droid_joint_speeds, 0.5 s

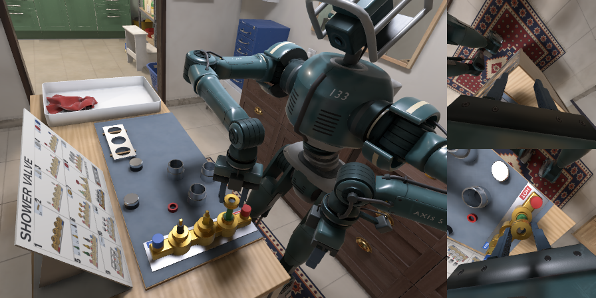R joints 94 6 -96 91 -86 85 -141, 403 56 135, 0 0 -100, -72 69 0, 41. L joints 110 72 -111 133 93 -85 0, 325 271 144, -1 0 -100, 87 50 0, 54. Torso joints 423. Base. Camera 738 408 649, -50 -63 -59, -83 54 13

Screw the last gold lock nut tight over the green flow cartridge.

[-0.02, -0.02, -0.07, -0.01, -0.02, -0.08, 0.00, 0.73, 0.00, 0.00, 0.00, 0.00, 0.00, 0.00, 0.00, 0.51, 0.000, 0.000, 0.000, 0.000]
